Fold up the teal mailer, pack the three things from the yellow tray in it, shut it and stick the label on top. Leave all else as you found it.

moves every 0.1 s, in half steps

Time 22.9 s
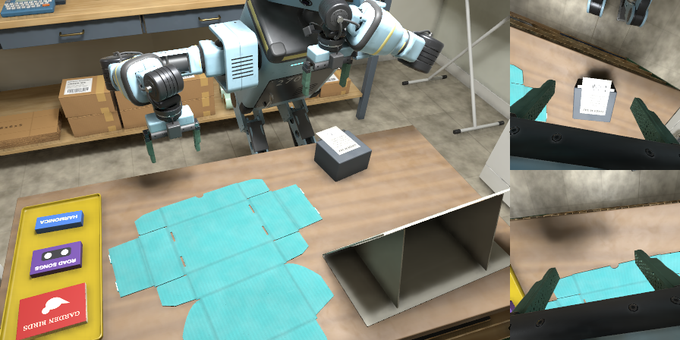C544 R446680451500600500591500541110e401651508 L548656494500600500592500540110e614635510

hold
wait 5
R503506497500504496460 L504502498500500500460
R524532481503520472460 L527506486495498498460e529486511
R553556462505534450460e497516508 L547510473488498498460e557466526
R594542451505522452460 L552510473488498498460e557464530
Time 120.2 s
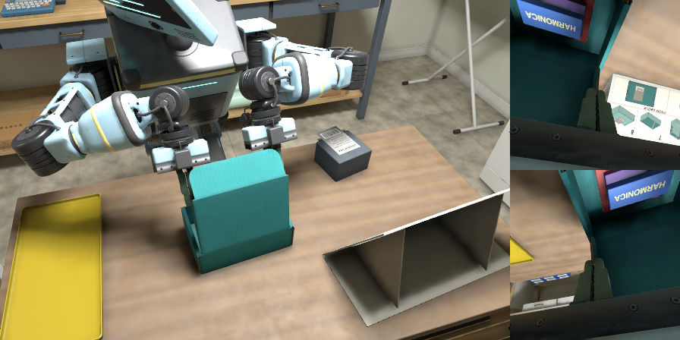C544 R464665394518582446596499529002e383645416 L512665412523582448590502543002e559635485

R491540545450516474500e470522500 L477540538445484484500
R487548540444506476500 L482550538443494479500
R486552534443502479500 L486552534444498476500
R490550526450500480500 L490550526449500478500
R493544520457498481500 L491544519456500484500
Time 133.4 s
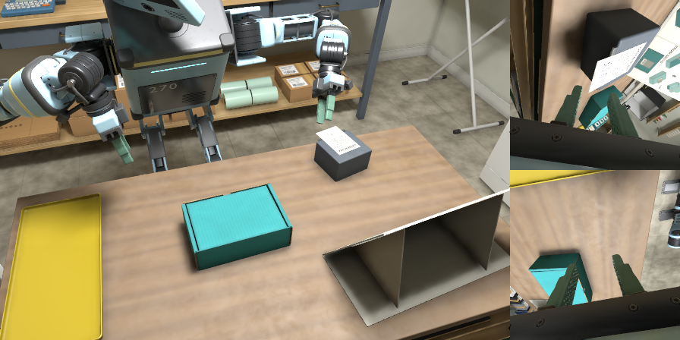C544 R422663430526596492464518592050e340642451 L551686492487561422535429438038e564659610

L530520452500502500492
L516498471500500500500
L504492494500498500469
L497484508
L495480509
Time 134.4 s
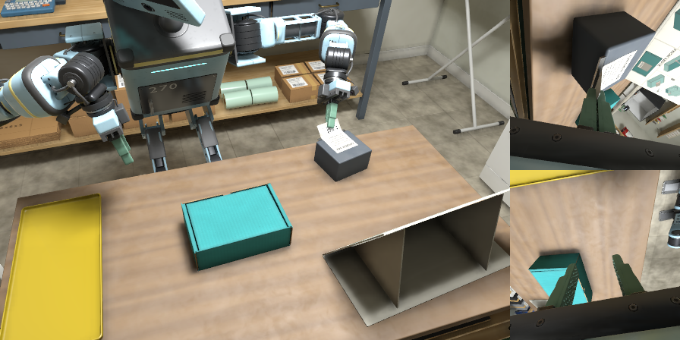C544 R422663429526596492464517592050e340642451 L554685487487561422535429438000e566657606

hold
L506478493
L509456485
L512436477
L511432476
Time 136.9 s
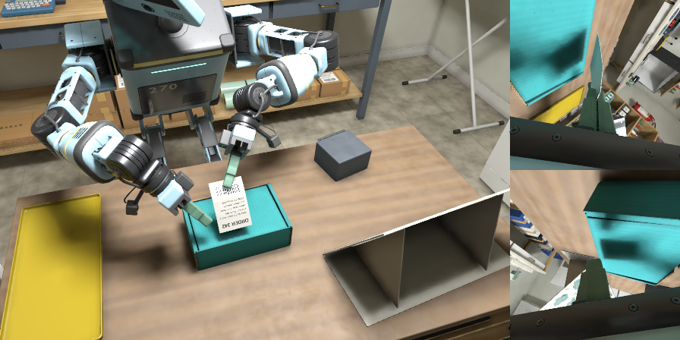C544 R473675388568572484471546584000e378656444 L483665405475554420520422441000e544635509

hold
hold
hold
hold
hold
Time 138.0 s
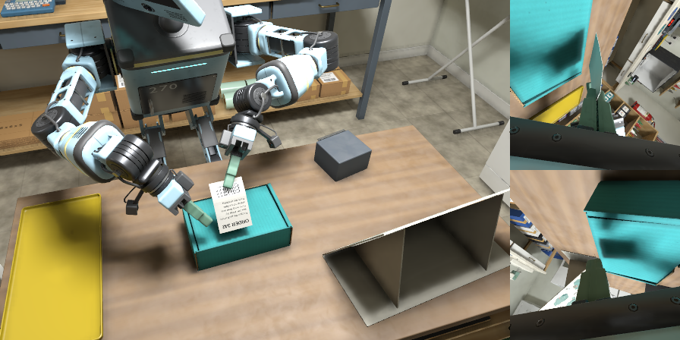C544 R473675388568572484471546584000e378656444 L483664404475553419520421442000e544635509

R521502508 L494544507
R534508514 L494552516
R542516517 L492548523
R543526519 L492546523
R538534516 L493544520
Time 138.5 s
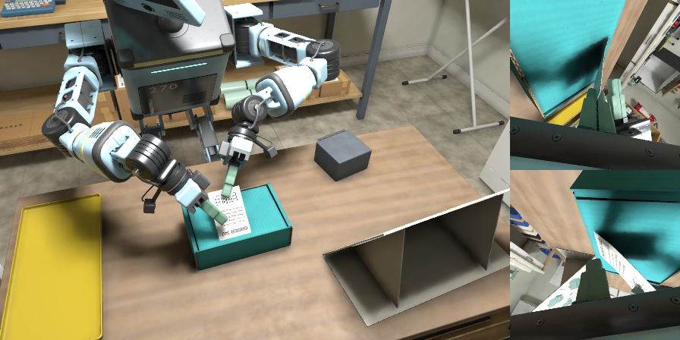C544 R482678392568572484471546584000e385657445 L482677409475553419520421442000e547642509

R524538511 L494540516
R514536507 L496532511e503512501
R506532504 L500516504
R503530501
R500520500
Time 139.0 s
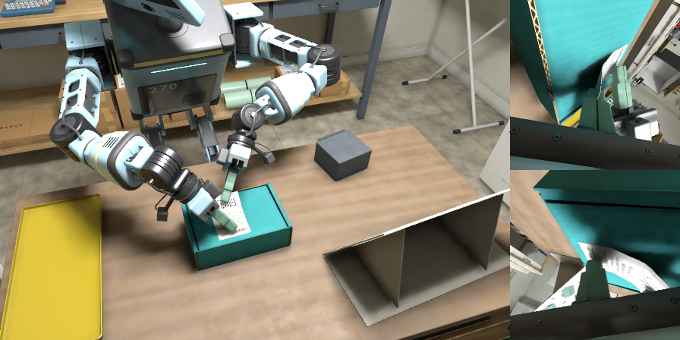C544 R486687394568572484471546584000e387662446 L481683411475553419520421442000e548646510

L500500500500502500514
hold
hold
hold
L499500503
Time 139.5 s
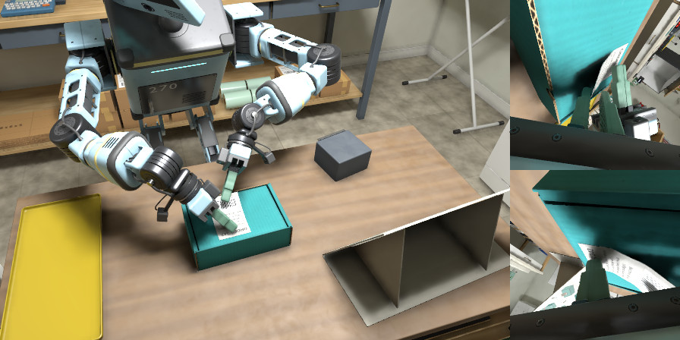C544 R486687394568571483472547584000e386662445 L481683411474553419519421442014e548646510

L491494525
L489486550504498500536
L520470561517494499500
R500510500 L558458558532492499500
R499496503501502502500 L585460546540492498500
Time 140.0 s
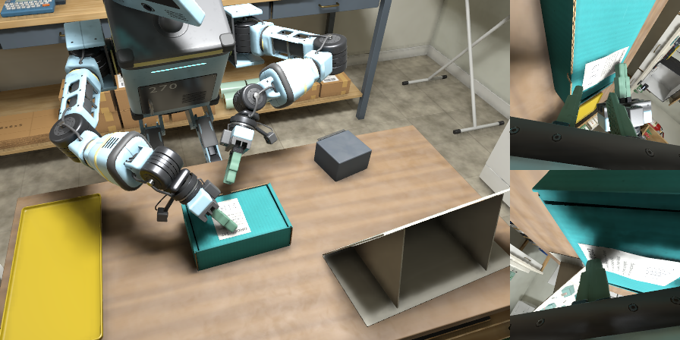C544 R486687394568571483472547584000e386662445 L485677424478563425522429433043e553638517

R497482508 L599468533543492499500
R488482533500500500500e467490495 L602472530543492499500e515466535
R480496554 L602470530541492500500e508470525
R485516541 L602470530540492498500
R496528515 L604472529540490498500
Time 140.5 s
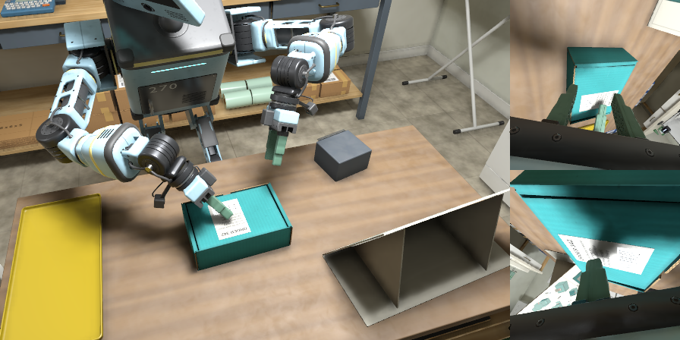C544 R483686403568571483472547584000e378662445 L512669433483587454527459413050e557629525

R500520500 L606472528541490500500
R500506500 L597472528539492499500e485478491
R499492503 L557482517525496498500e485480491
R498480510 L519494505e493494494
R488482533
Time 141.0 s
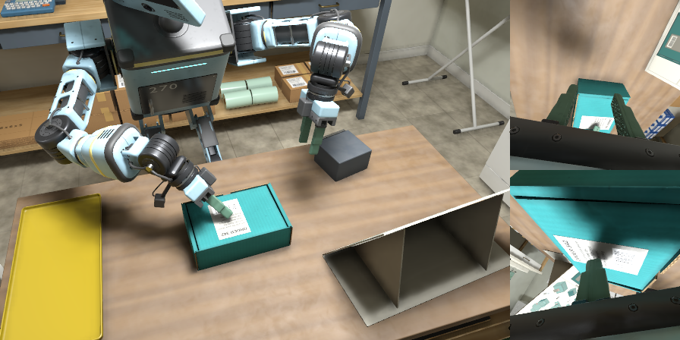C544 R483685404568571483472547584000e377662444 L532663438485596478531483406050e555626524

R480498554
R484516539
R495528513
R503520501
R502504499
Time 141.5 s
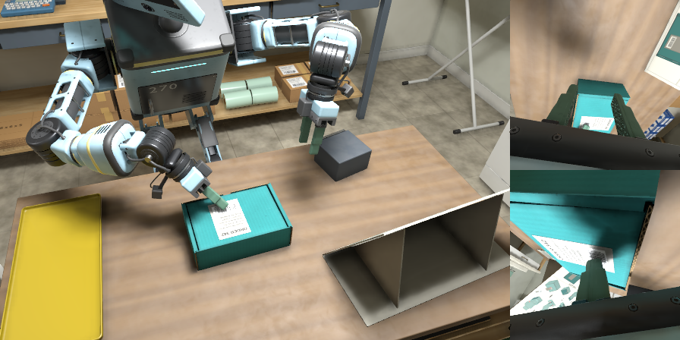C544 R480687411568571483472547584000e371664445 L532663438486596477531483407050e555626524

R501490502
R497470503502500504540
R480434500504504514540e507444495
R456412495508508525540e507418495
R419428489511508530528
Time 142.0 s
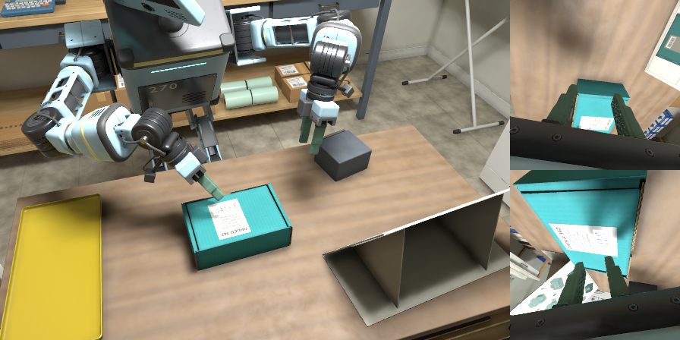C544 R475675411560578483470541586036e372654444 L532663438486596477531483407050e555626524

R388458483512508532500
R371470479511508530500
R369474480509508531500e450462506
R370474482510508533500e456460508
R379474482511508530500e461466510 Le498498501
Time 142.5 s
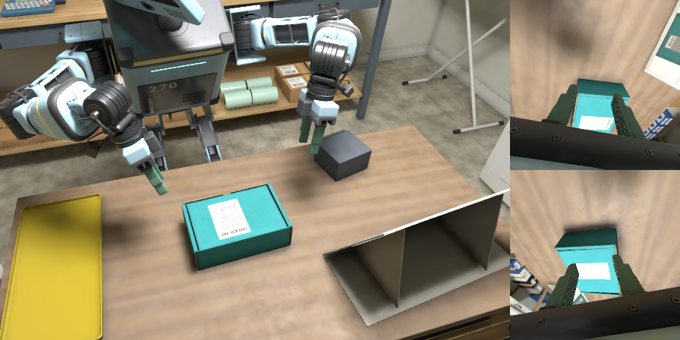C544 R442665407533594488468523592050e360642445 L532663438486596477531483407050e555625524

R425488487508506518500
R474496496
hold
hold
hold
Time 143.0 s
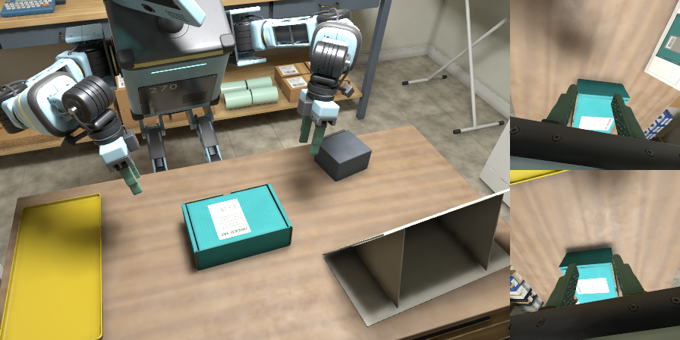C544 R432663406526596491469517593050e357640446 L532663438486596477531483407050e555625524

R499502498
hold
hold
hold
hold
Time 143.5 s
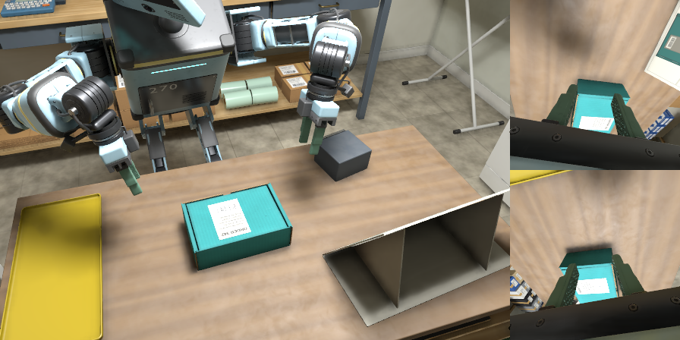C544 R432663405526596491468517593050e357640446 L532663438486596477531483407050e555625524

hold
hold
hold
hold
hold
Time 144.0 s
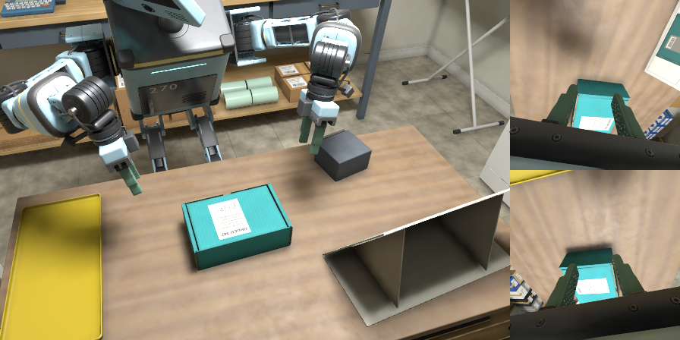C544 R432663405526596491468517593050e357640446 L532663438486596477531483407050e555625524

done
